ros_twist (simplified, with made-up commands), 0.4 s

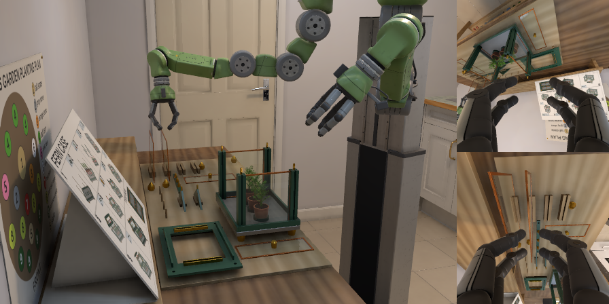R 590 -406 190, 6 26 -96, -96 26 1, 21, tips 18 -18 146, 18 18 147, -18 18 147, -18 -18 146. L 500 351 334, 50 -41 -77, 64 77 1, 52, tips 18 34 147, 18 -33 146, -18 -33 146, -18 34 146. Base. Camera 1160 1140 550, -46 -85 -27, -88 48 -1

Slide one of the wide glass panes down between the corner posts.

right_twist: {linear: {x: 0.001, y: -0.004, z: -0.011}, angular: {x: 0.00, y: 0.01, z: 0.01}}
right_gripper: {position: 0.021}
right_thumb: {thumb_x: 0.000, thumb_y: 0.000, thumb_z: 0.000}
right_index: {index_x: 0.000, index_y: 0.000, index_z: 0.000}
right_middle: {middle_x: 0.000, middle_y: 0.000, middle_z: 0.000}
right_ring: {ring_x: 0.000, ring_y: 0.000, ring_z: 0.000}
left_twist: {linear: {x: -0.001, y: 0.001, z: 0.000}, angular: {x: 0.00, y: 0.00, z: 0.00}}
left_gripper: {position: 0.052}
left_thumb: {thumb_x: 0.000, thumb_y: 0.000, thumb_z: 0.000}
left_index: {index_x: 0.000, index_y: 0.000, index_z: 0.000}
left_middle: {middle_x: 0.000, middle_y: 0.000, middle_z: 0.000}
left_ring: {ring_x: 0.000, ring_y: 0.000, ring_z: 0.000}
cmd_vel: {linear: {x: 0.000, y: 0.000}, angular: {z: 0.000}}
